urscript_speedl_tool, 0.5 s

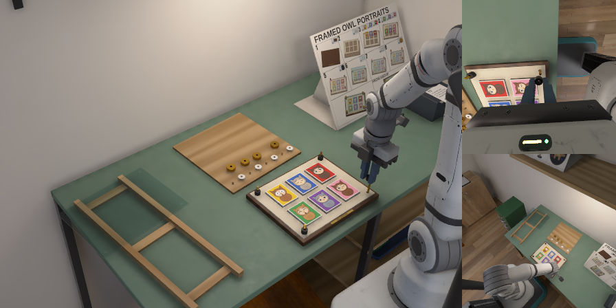R 360 953 1095, -1 100 0, 64 1 -77, 15. Base. Camera 1032, 0 63 78, 100 0 0

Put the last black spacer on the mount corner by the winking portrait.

speedl(in_tool([0.004, 0.007, 0.011, 0.00, 0.00, 0.04]), a=5)
rq_move(240)
set_base([0.000, 0.000, 0.000])
